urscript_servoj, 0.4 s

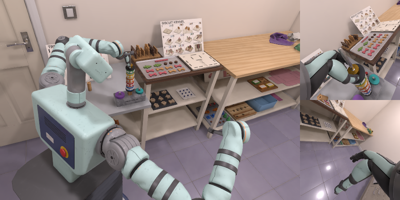R joints -10 84 42 109 110 -90 39, 430 -499 267, 0 0 -100, 100 0 0, 81, tips 13 -10 103, 18 89 104, 3 90 105. L joints 95 71 -67 115 92 -106 149, 577 205 291, 27 -25 -93, -73 -68 -3, 19, tips 13 -17 105, 13 -61 106, 6 -37 62. Torso joints 188. Base. Camera -212 -526 942, 62 43 -65, 62 -78 8
servoj([-0.1743, 1.4574, 0.7261, 1.8973, 1.9210, -1.5629, 0.6786]) # right
rq_move(0) # right
set_thumb([0.013, -0.010, 0.103]) # right
set_index([0.018, 0.089, 0.104]) # right
set_middle([0.003, 0.090, 0.105]) # right
servoj([1.6658, 1.2378, -1.1732, 1.9985, 1.6140, -1.8432, 2.5963]) # left
rq_move(194) # left
set_thumb([0.013, -0.017, 0.105]) # left
set_index([0.013, -0.061, 0.106]) # left
set_middle([0.006, -0.037, 0.062]) # left
set_torso([0.188])
set_base([0.000, 0.000, 0.0000])

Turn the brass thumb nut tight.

servoj([-0.1730, 1.4583, 0.7237, 1.8955, 1.9207, -1.5616, 0.6775]) # right
servoj([1.4447, 1.3512, -0.9545, 1.9097, 1.6472, -1.2954, 1.6008]) # left
rq_move(252) # left
set_thumb([0.013, -0.027, 0.102]) # left
set_index([0.014, -0.051, 0.104]) # left
set_middle([0.006, -0.037, 0.058]) # left
set_base([0.000, 0.000, 0.0001])
